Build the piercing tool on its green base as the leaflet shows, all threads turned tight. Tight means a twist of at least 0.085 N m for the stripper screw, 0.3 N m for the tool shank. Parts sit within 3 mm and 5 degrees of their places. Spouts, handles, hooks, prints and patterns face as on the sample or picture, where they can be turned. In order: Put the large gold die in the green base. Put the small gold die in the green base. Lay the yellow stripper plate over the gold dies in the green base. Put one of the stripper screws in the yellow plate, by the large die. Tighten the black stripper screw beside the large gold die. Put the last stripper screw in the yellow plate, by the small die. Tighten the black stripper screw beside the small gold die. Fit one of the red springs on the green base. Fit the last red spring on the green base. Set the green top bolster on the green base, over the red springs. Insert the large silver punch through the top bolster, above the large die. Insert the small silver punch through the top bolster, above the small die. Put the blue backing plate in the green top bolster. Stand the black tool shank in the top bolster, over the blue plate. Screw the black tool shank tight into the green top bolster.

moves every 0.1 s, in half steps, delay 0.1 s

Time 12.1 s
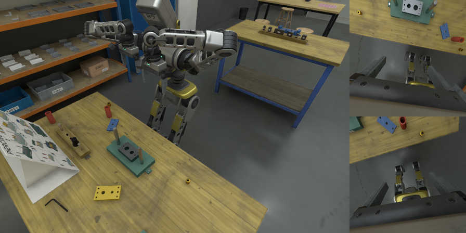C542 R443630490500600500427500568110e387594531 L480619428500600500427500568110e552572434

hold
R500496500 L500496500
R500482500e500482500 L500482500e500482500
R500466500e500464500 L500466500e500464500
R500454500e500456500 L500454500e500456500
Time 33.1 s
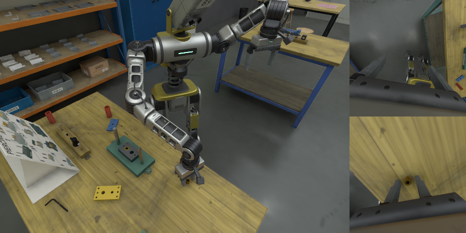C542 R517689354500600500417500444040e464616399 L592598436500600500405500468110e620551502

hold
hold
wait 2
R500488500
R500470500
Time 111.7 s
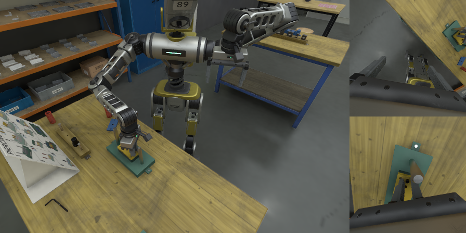C542 R458677382500600500490500401018e415627439 L548598403500600500402500519110e606551446

R500500500500396500500
R500500500500394500500
R500500500500394500500
R500500500500396500500
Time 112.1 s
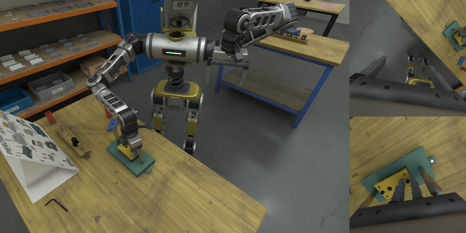C542 R458677382500600500564500423018e414624439 L548598403500600500402500519110e606551446

R500500500500396500500
R500498500500394500500
R500500500500394500500
R500500500500396500500
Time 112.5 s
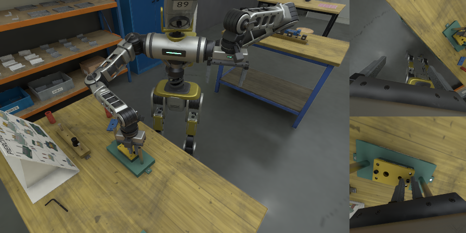C542 R458677382500600500600500492018e413621438 L548598403500600500402500519110e606551446

R500500500500396500500
R500500500500394500500
R501500498500394500500
R500500500500394500500
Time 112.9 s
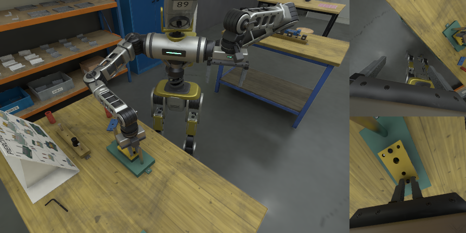C542 R458677382500600500576500565018e412619438 L548598403500600500402500519110e606551446

R500500500500394500500
R500500500500396500500
R500498500500396500500
R500498500500394500500
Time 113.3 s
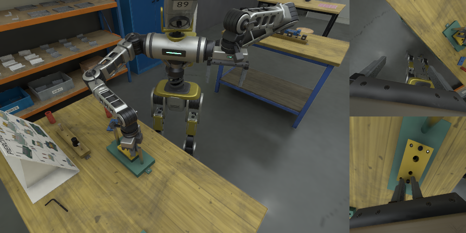C542 R458677382500600500507500600018e412617437 L548598403500600500402500519110e606551446

R500500500500394500500
R500500500500396500500
R500500500500396500500
R500500500500394500500
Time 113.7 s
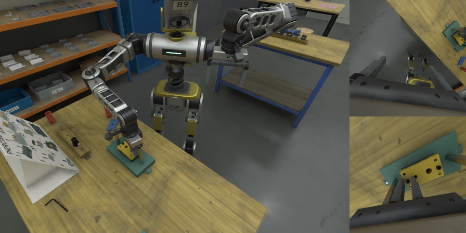C542 R458677382500600500442500581018e412615437 L548598403500600500402500519110e606551446

R500500500500394500500
R498500499500396500500
R498500499499396502500
R500500500499418502500
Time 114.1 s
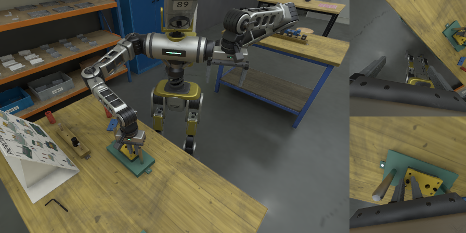C542 R457677381500600500400500506018e412613437 L548598403500600500402500519110e606551446

R502500501500460500500
hold
R500500500
R500500500500500500482
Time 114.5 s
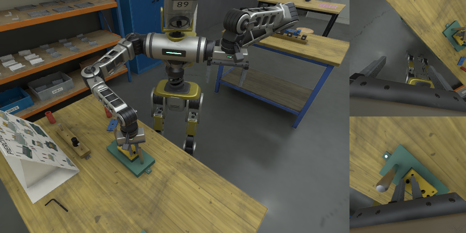C542 R458677382500600500402500478018e411613436 L548598403500600500402500519110e606551446

hold
hold
hold
R498500499500524500500
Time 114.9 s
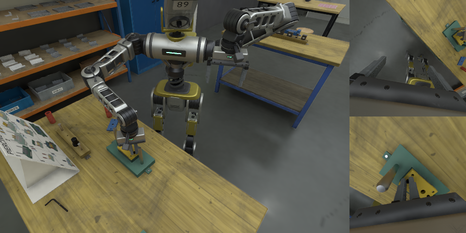C542 R458677382500600500403500478009e411613436 L548598403500600500402500519110e606551446

R498500499500566500500
R498500499500596500500
R500500500500604500500
R500500500500604500500
